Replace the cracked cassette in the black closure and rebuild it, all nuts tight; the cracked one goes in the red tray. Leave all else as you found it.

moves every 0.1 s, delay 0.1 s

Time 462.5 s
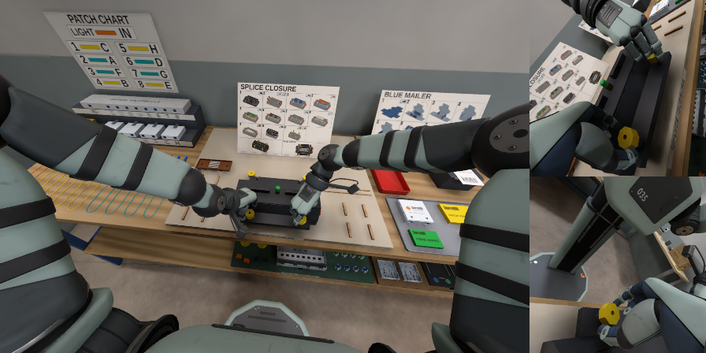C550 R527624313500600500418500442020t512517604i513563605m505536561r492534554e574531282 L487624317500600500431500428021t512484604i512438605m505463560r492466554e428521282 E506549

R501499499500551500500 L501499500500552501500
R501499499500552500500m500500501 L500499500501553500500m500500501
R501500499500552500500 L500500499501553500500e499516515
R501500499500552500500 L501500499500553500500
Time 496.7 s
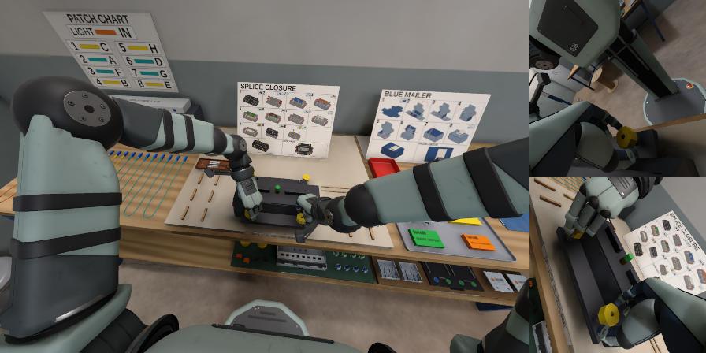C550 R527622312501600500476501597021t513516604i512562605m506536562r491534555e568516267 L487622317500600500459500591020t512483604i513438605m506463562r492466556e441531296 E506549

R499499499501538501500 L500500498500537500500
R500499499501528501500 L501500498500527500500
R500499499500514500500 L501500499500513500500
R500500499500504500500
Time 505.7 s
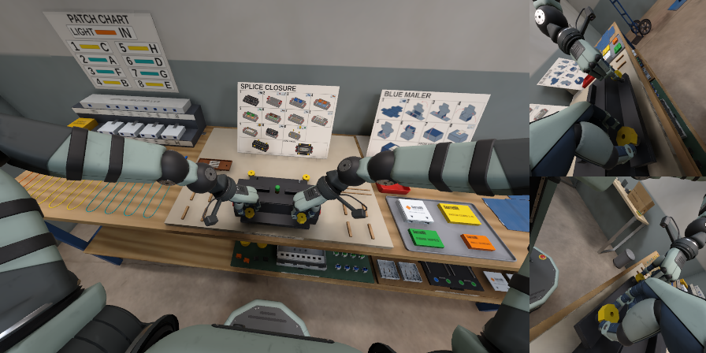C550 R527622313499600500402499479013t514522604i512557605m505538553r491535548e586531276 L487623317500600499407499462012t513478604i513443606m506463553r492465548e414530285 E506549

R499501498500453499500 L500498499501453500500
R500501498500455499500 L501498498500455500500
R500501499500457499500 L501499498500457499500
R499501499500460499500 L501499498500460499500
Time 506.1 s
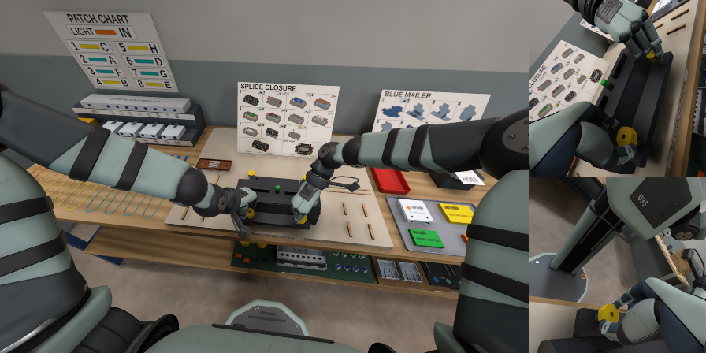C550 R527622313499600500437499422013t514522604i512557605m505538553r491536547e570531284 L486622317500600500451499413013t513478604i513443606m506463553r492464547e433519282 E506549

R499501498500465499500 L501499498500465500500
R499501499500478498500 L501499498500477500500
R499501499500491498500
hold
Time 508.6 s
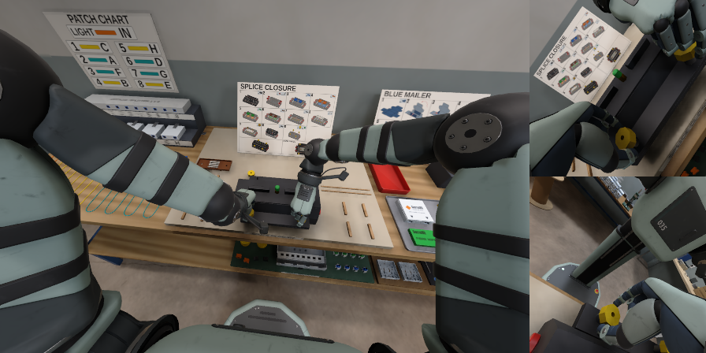C550 R527622313500600500447500415021t513517604i512563605m505537555r491535549e567531285 L487622317500600499463499407021t512483604i513437606m506463555r492465549e436518282 E506549

R499499498500545500500m500500505r500499504 L499499500501545500500m499500505r500501505
R501499498500548500500m500500504r500500503 L500499499501549501500m499499504r500501504
R501499499500551500500m500500503e540501478 L500499500501551501500r500500503
R501499499500551500500 L500500500500552500500
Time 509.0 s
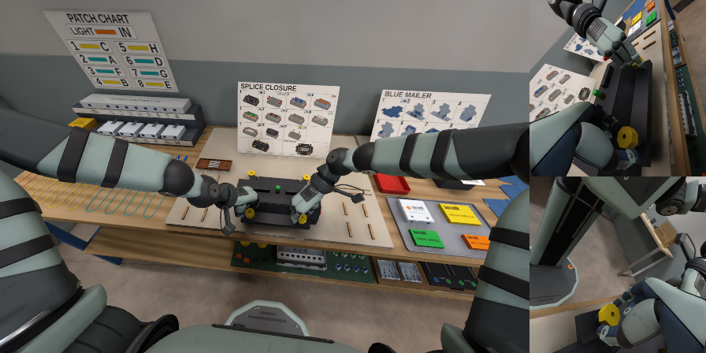C550 R527622313500600500406500467021t513516604i512563605m505536561r491534554e585531277 L487622317500600500413500450021t512484604i512437605m505464561r492466554e415529284 E506549

R501499499500551500500 L501500500500552500500
R501499499501552500500r500500501 L501500499500552500500
R500499499501552500500 L500500498500552500500
R500498499501551500500 L500500498500552500500
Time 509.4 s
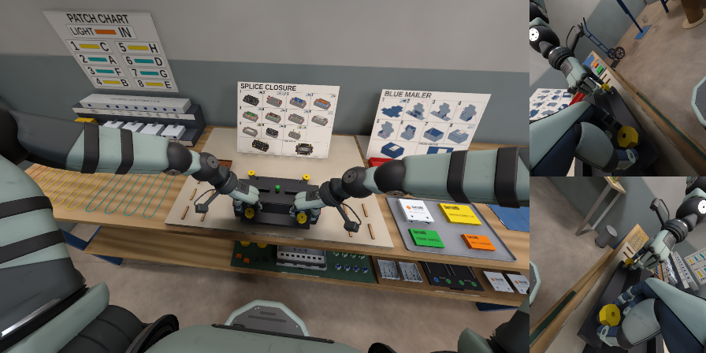C550 R527622313500600499405501531021t513516604i512563605m505536562r491534555e591529270 L487622317500600500401500514021t512484604i512437605m505463562r492466555e417532289 E506549

R500498499501550500500 L500499498500550500500
R500499499500548500500 L500499498500547501500
R499498499500546500500 L500500498500546501500
R499498499501544500500 L501500498500544500500
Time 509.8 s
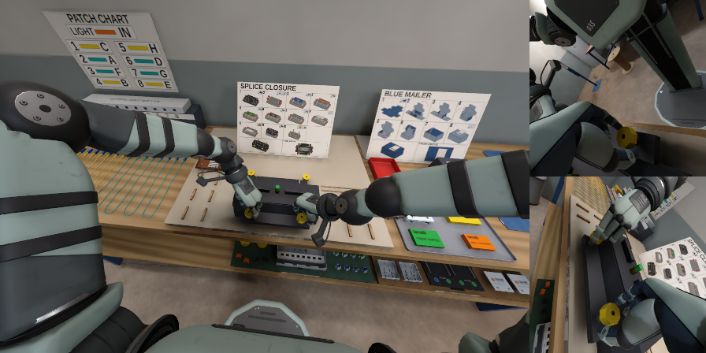C550 R527622312500600499456501590021t513516604i512563605m505536562r491534556e572517267 L487622317500600500441500581021t512484604i512437605m505463562r492466555e439531296 E506549

R499499499501543500500e431488500 L500500498500543500500
R499499499501540500500e446498503 L500500498500539500500
R499499499501535501500 L501500498500534500500
R500499499500523501500 L501500499501522500500
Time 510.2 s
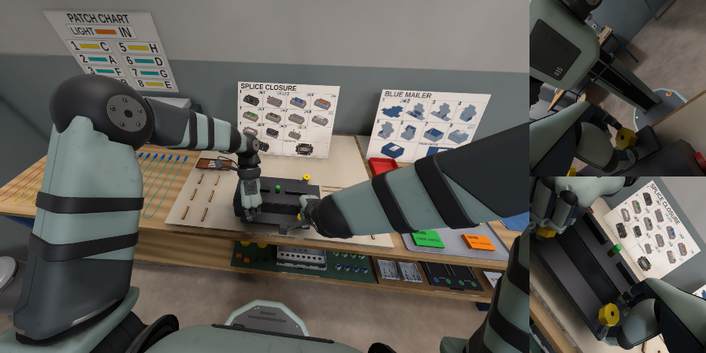C550 R527622312501600500507500600021t513516604i512563605m505536562r491534556e552514267 L487622317500600499490501600021t512484604i512437605m505463562r492466555e455530295 E506549

L500499499
R500499499500502500500
hold
R499500499
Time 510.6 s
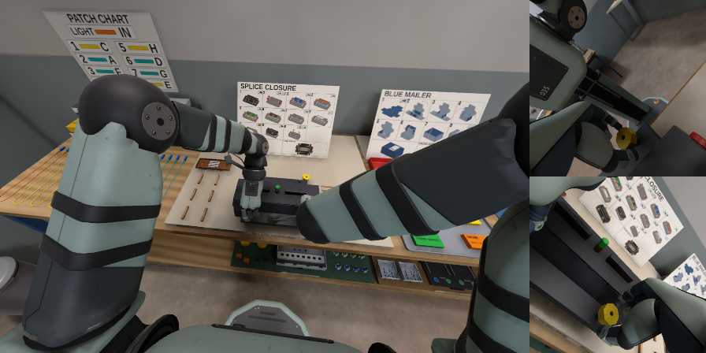C550 R527621312500600500527500596021t513516604i512563605m505536562r491534556e545514266 L487622317500600500510500600021t512484604i512437605m505463562r492466555e462530294 E506549

Rt500501500i500498500 Lt500499500
Rt500504500i500495500 Lt500495500i500504500
R500500499500499500500t500505500i500495500
Ri500494500 Lt500495500i500504500
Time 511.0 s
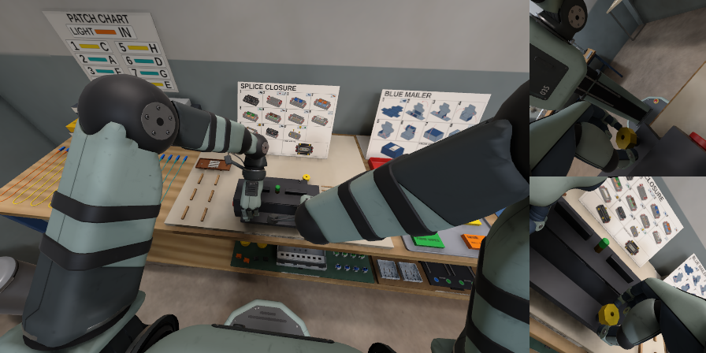C550 R527622312500600500527500596019t513517604i512561605m505536562r491534556e545514266 L487622317500600500509500600019t512482604i512438605m505463562r492466555e462530293 E506549

Rt500504500i500499500 Lt500496500i500504500
Rt500504500 L500500499500499500500t500501500i500504500
R500499498500499500500t500503499i501493498r500500499 Lt500498500i500502500
R500499499500497500500t501508498i502487497m500500498r500500498 L500500499500497500500t501492498i501506498m500500499r500500499
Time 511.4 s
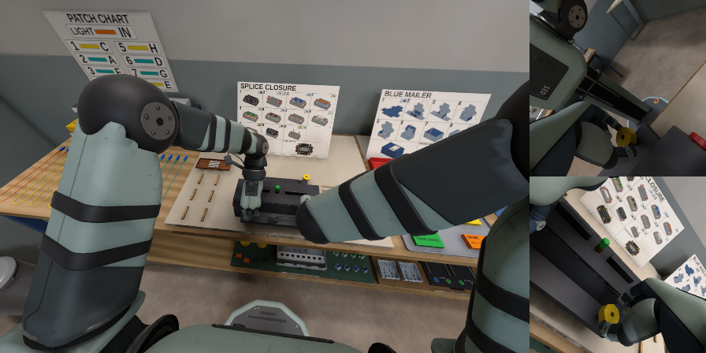C550 R527622312500600500527500596014t513521605i512560606m505536562r491534556e545514267 L487622317500600500509500600014t512479605i513441605m505463562r492466555e462530293 E506549

R500500499500494500500t501512496i503483495m500500497r500500497 L500499499500494500500t502486496i502511497m500500497r500500497
R500500499500480500500i502484496 L500499499500481500500t502486496i502513497
R500499499500465500500t500513497m500500497r500500498 L499499499500467500500m500500497
R500500499500457500500r500500498 L499499499500459500500i501513497m500500497r500500498e447506509
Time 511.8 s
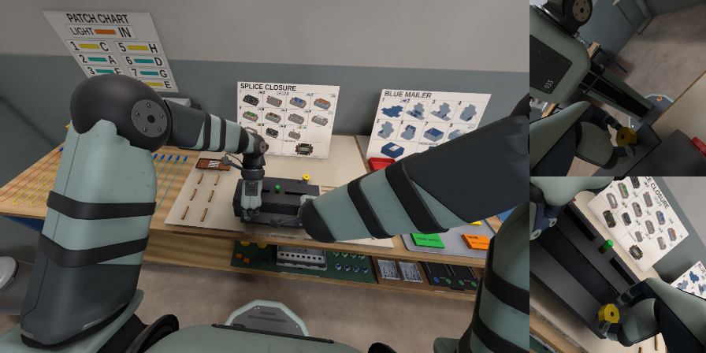C550 R527622312500600500513500599012t513522604i513557605m505536560r491534553e550514267 L487622317500600500496500600012t512477604i513442605m505463559r492466553e457530295 E506549

R500500499500456500500m500500497r500500498 L499499499500458500500r500500498
R500500499500455500500 L499499500500458500500m500500497r500500498
R500501499500454500500m500500497r500500498 L499499500500457500500
R500501499500452500500 L499498500500455499500m500500498r500500498
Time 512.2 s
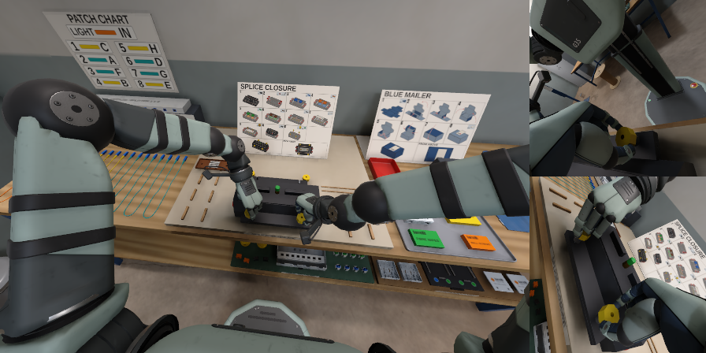C550 R527622313500600500446500584012t513522604i512557605m506536556r491534551e586524268 L487622317499600500435500576012t512477604i513442605m505463556r492466550e431532295 E506549

R500501499500449500500m500500498r500501498e530526504 L499498500500453499500
R500501499500446500500 L499499500500450499500m500499498r500499498
R500501499500444500500 L499499500500449500500
R500501499500446499500m500501499r500501498 L499498499500451500500
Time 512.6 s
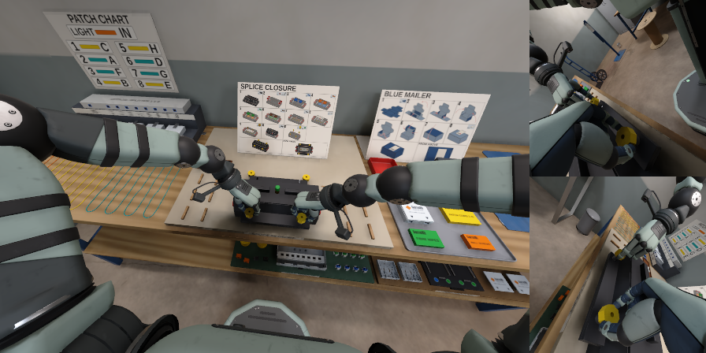C550 R527622313500600500407500536012t513522604i512557605m506536554r491535549e594531270 L487622317500600500403500525012t513477604i513442605m505463554r492466549e418533290 E506549

R500501499500453499500 L499498499501457500500r500499499e489496489
R500501499500464500500 L499499499501466499500
R500501499499479500500 L500499500500481499500
L500499500500493500500
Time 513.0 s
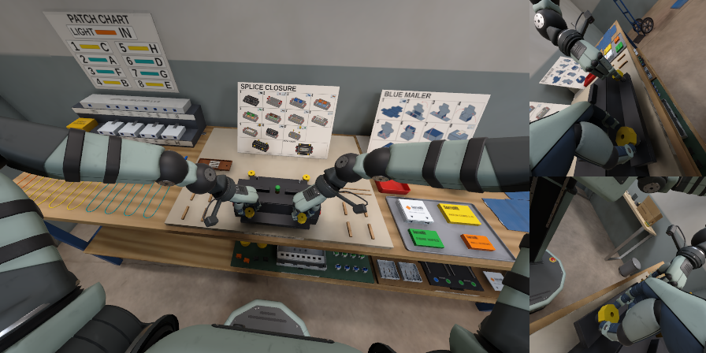C550 R527622313499600500406499466013t513522604i512557605m506537553r491536547e586533278 L487622317501600500408501461012t513477604i513442605m505462553r492464547e413531285 E506549

hold
hold
R500500499 L500498499
R500498499 L500496499
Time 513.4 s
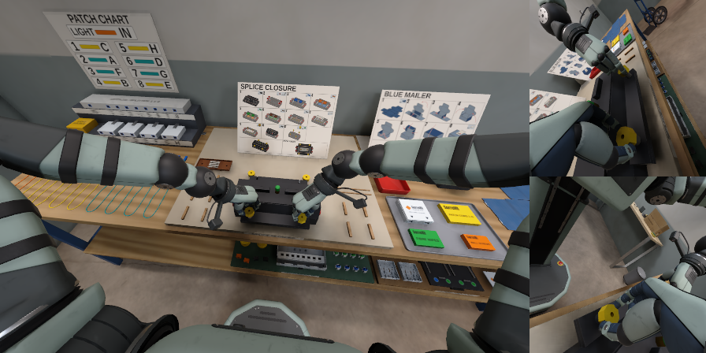C550 R527622313499600500407499464013t513522604i512557605m506537553r491536547e585533279 L487622317500600500409500459012t513477604i513442605m505462553r492464547e413531285 E506549

R500496499 L500495499
R499494499 L500494499
R499494499 L500494499
R500495499 L500495499
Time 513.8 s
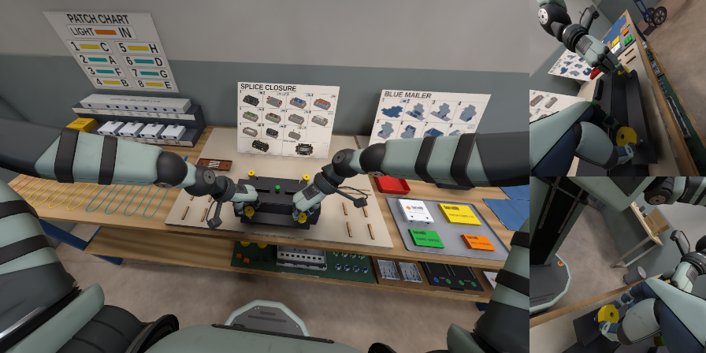C550 R527620313500600499407499464013t513522604i512557605m506537553r491536547e585532278 L487620317500600500409500459012t513477604i513442605m505462553r492464547e413530283 E506549

L500497498
R500498499
L501499499
hold
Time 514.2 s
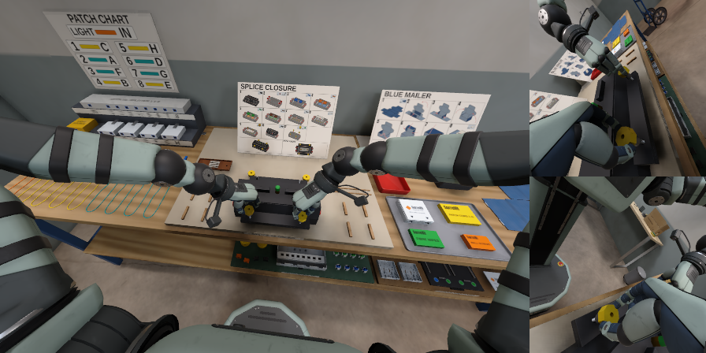C550 R527619313500600499407500464013t513522604i512557605m506537553r491536547e585531277 L487619317500600500409500459012t513477604i513442605m505462553r492464547e413529283 E506549

R500498499 L500499499
R501494500501502500500 L499494500
R503487503501505500500 L498488503
R507481510500511500500 L496481513500498500500
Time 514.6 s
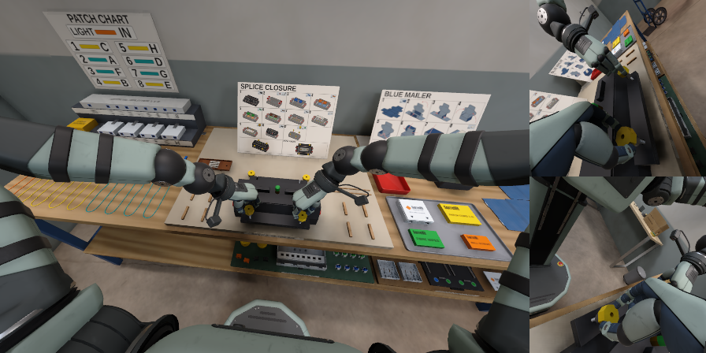C550 R527618313500600500406500465013t513522604i512557605m506537553r491536547e585531276 L487618317500600500409500459012t513477604i513442605m505462553r492464547e413529282 E506549

R512478519500518500500 L493479523500497500500
R518484530500523500500 L489485534500497500500
R523492538500525500500 L486493542500496500500
R526498543500525500500 L485498546500496500500
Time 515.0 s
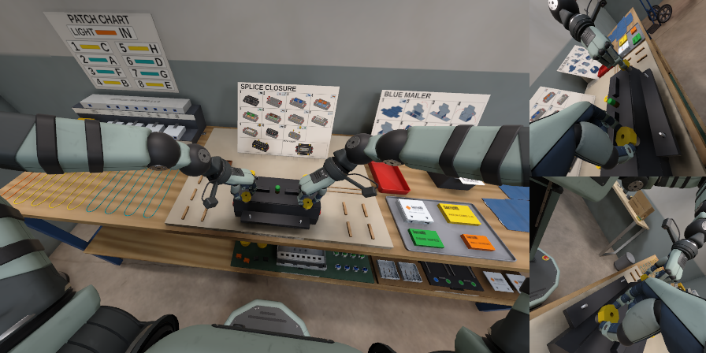C550 R533610324500600500400500492013t513522604i512557605m506537553r491536547e590531273 L483611329500600500411500455012t513477604i513442605m505462553r492464547e412528282 E506549

R527499544500525499500e507513507 L485499547500496500500
R527500542500525499500 L485500546501496500500
R525503539501525500500 L485503544501496500500
R520513532501525500500 L488514535501496500500
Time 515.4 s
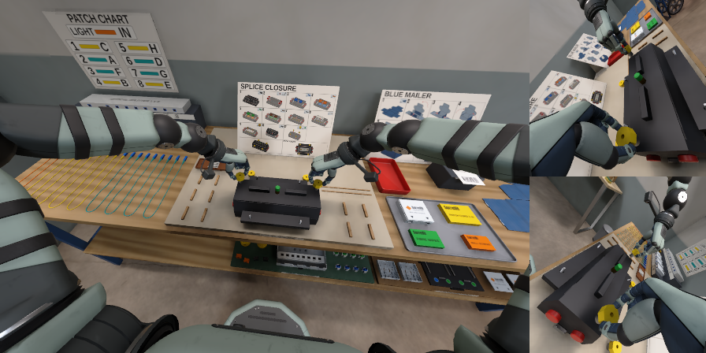C550 R544610342500600499404500528013t513522604i512557605m506537553r491536547e593536275 L476611348500600500413500450012t513477604i513442605m505462553r492464547e415532288 E506549

R515524525501526500500 L491525526500496500500
R510535516500525499500 L494536516500496500500
R506542508500523499500 L496541509501497500500t500487497
R503539503501517500500 L498538504501498500500
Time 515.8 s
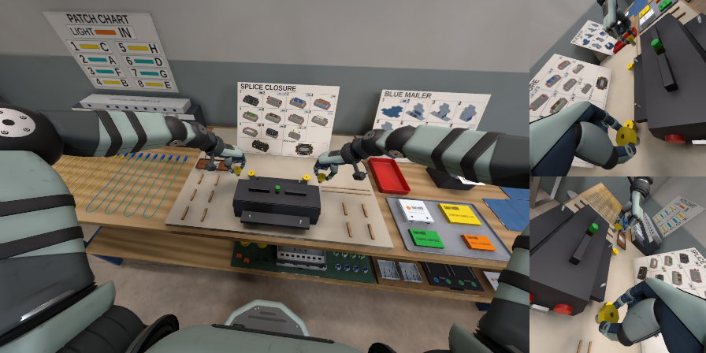C550 R549620351500600499418500557013t513522604i512557605m506537553r491536547e593540278 L473621358500600499416500446012t513477604i513442605m505462553r492464547e418538294 E506549

R501530501501511500500 L499529501501498500500
R500518500501506500500 L500518499
R500510498 L500510499
R500503498 L500503499500500500500
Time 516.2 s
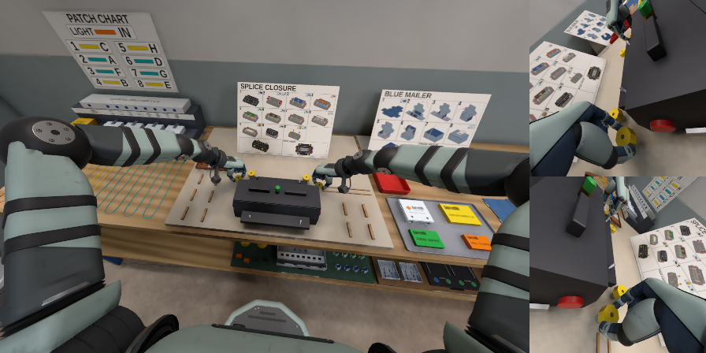C550 R550633353500600500430500572013t513522604i512557605m506537553r491536547e594546282 L472634360500600500417500444012t512477604i513442605m505462553r492464547e419545298 E506549

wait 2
L500499499
hold
R500500499 L500500499
hold
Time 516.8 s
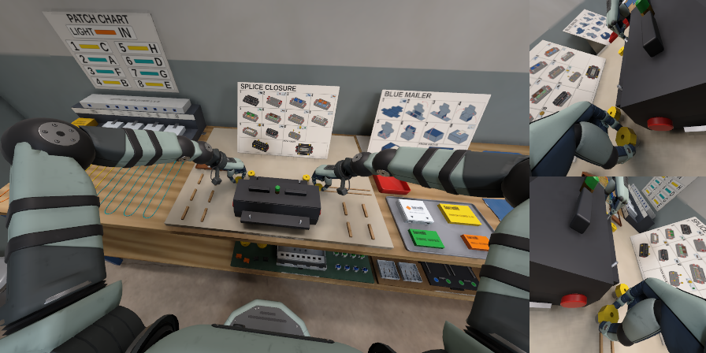C550 R550634353500600500430500572013t513522604i512557605m506537553r491536547e594547282 L472635360500600500417500444012t512477604i513442605m505462553r492464547e419546299 E506549

R500501499 L500501499
hold
R499501499 L500501499
hold
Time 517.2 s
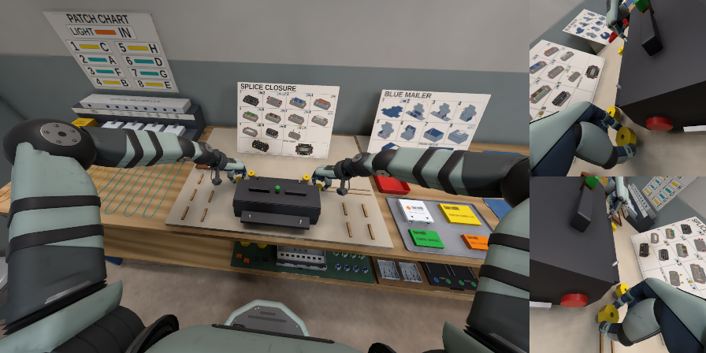C550 R550634353500600500430500572013t513522604i512557605m506537553r491536547e594547282 L472635360500600500417500444012t512477604i513442605m505462553r492464547e419546299 E506549

L500501499
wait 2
Rt501511497i502490497 Lt501490498i501510498
Rt500504499i500497499 Lt500497499i500503499
Rt500499500i500501500 L499501499t500501500i500499500
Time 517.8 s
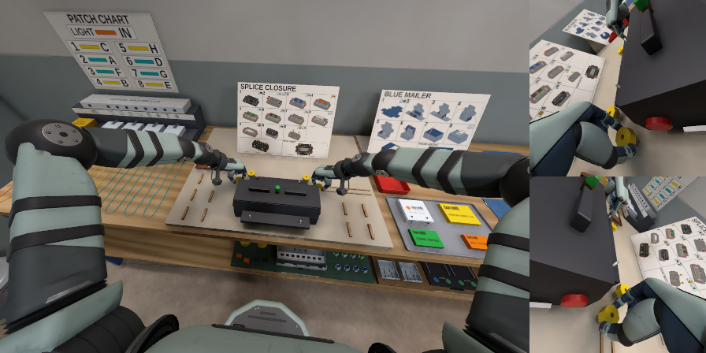C550 R550635353500600500430500572013t513521604i512557605m506537553r491536547e594547283 L473636360500600500417500444013t512477604i513442605m505462553r492464547e419546299 E506549

hold
Rt500499500i500501500 Lt500501500i500499500
Rt500499500 Lt500501500
Rt500497500i500503500 Lt500503500i500497500
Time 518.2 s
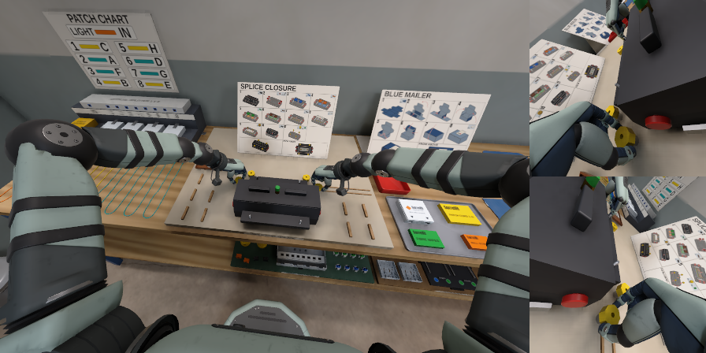C550 R550635353500600500430500572016t512519604i512559605m506537553r491536547e594547282 L472636360500600500417500444016t512479604i513440605m505462553r492464547e419547299 E506549

Rt500496500i500504500 Lt500503500i500497500
Ri500503500m500500501r500500501
Rt500499500m500499505r500499504 Lt500503500m500501504r500501504
Rm500499506r500499504 Lt501502500i500501500m500501506
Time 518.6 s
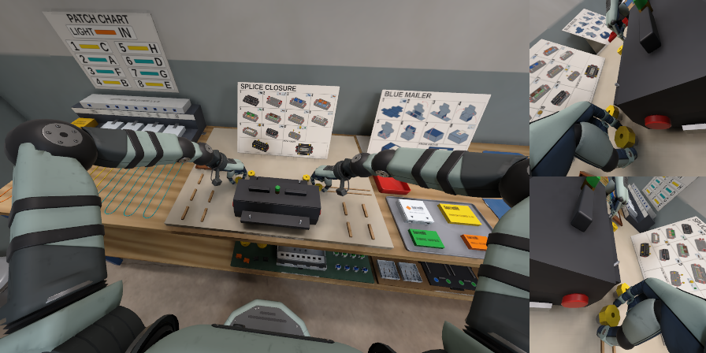C550 R550635353500600500430500572021t512516604i512562605m506537555r491535548e594547282 L472636360500600500417500444020t511482604i512437605m505463554r492464548e419547299 E506549

Rm500499506r500499505 Li500501500m500501506r500501505
Rm500500504r500499505 Lm500500505r500501504
Lm500500504r500501504
R500498499m500501502 L500498499m500500502
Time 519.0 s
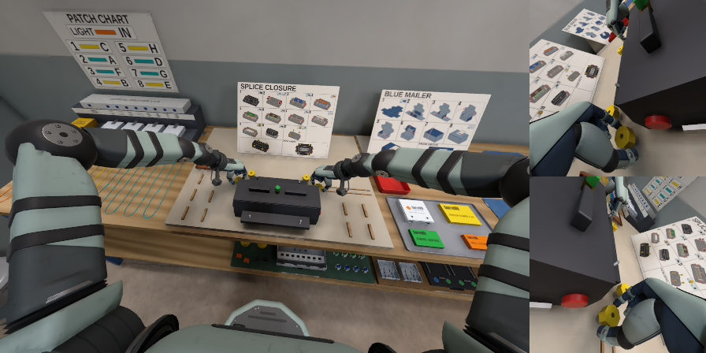C550 R550635353500600500430500572021t512516604i512562605m506536561r491534554e594547282 L472636360500600500417500444020t512483604i513438605m505464561r492466554e419547299 E506549

R500495498r500500501 L500495499m500500501
R500490498500501500500 L500490498500499500500
R499479497499505502500 L501479497499495498500
R498469497498510505500 L502468496497490495500
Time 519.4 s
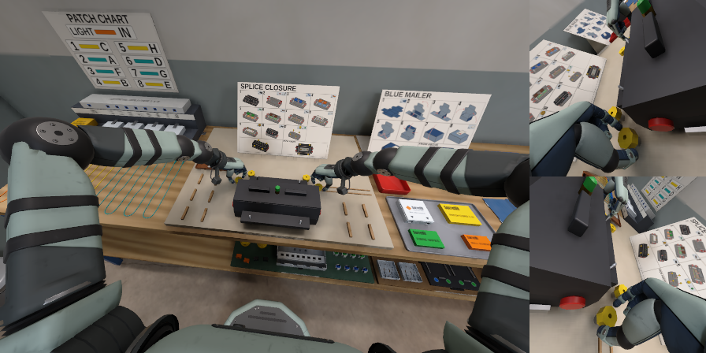C550 R550632352500600500431500572021t512516604i512562605m506537562r491534555e594546281 L472633360500600500418500443020t512483604i513438605m505464562r492466555e419545298 E506549

R496460495497516509500 L502460494495484492500
R495457492496521511500 L503456491494479490500
R492458490496524513500 L506457489493477488500
R488464487496524513500 L509463485493476488500
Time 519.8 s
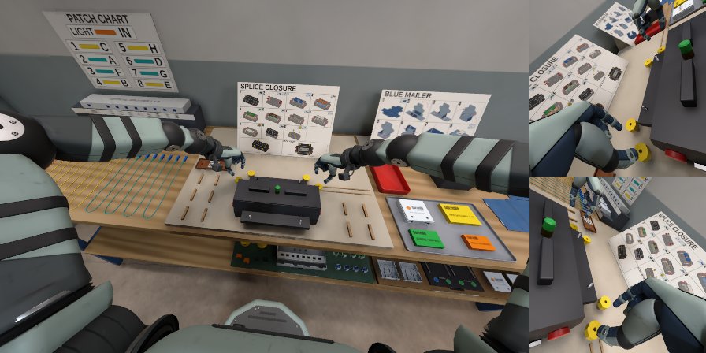C550 R548616350486599497452496587021t512516604i512562605m506537562r491534555e597539275 L474617357514599494435504424020t512483604i513438605m505464562r492466555e414538292 E506549

R480476480496524513500 L514475477493476488500
R474489474495524513500 L519487469493476488500
R470499470495524513500e500497496 L523497464493476488500
R470503470496523512500 L524503465493477489500
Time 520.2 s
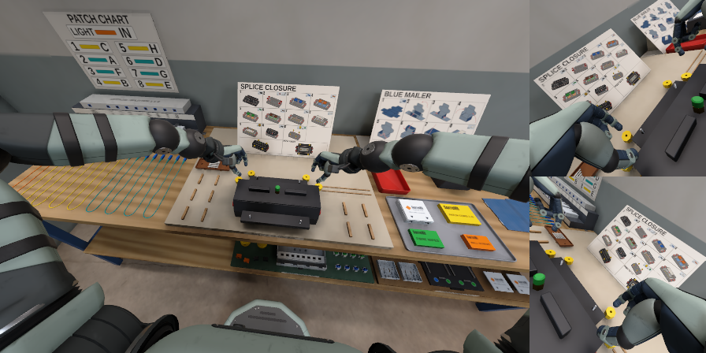C550 R537607340464593500490496599021t512516604i512562605m506537562r491534555e600534268 L483608345535593493470504405020t512483604i513438605m505464562r492466555e410533284 E506549

R476506476497518510500 L519506472494482491500
R484506484498513507500 L512506481496488494500
R492504492 L506504490498494497500
R497501497499502501500
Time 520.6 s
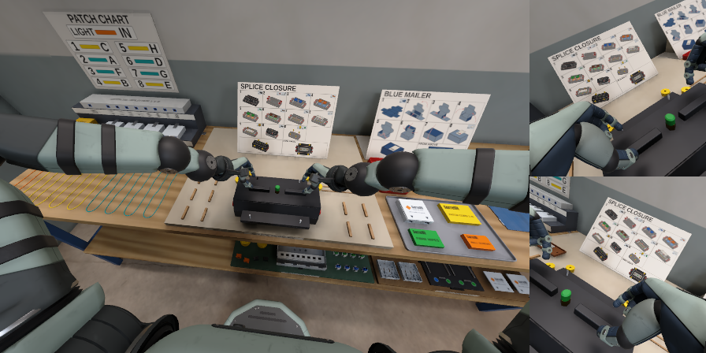C550 R529609333455589505509500600021t512516604i512562605m506537562r491534555e597533269 L489610337544589495489500401020t512483604i513438605m505464562r492466555e412531285 E506549

hold
hold
R500504499t500502500i500498500 L500504499t500498500i500501500
R500509500 L500509499t500499500
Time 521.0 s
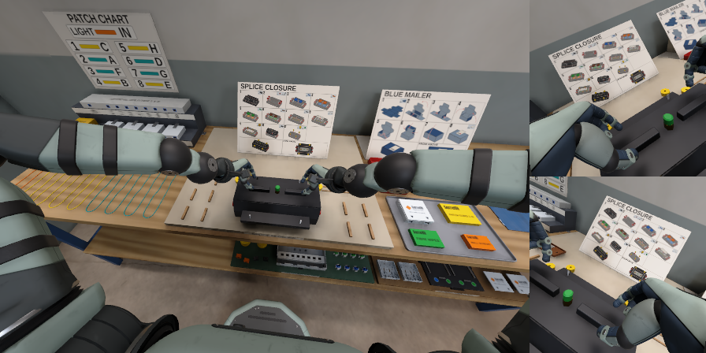C550 R529610333455589504510500600021t512516604i512562605m506537562r491534555e597533269 L489610337545589495490500401020t512483604i513438605m505464562r492466555e413531285 E506549

R501514500t501507499i501494499m500500499r500500499 L501514499t501494499i501505499r500500499e500511510
R501516500t500502500i500498500m499500500r500500501 L500516499t500499500i500501500r500500501e500512511
R500514500t501504499i501496499r501500500 L500514499
R500510499t500499500i500501500m500500501r500500501 L500510499t500495499i500505499r500500499
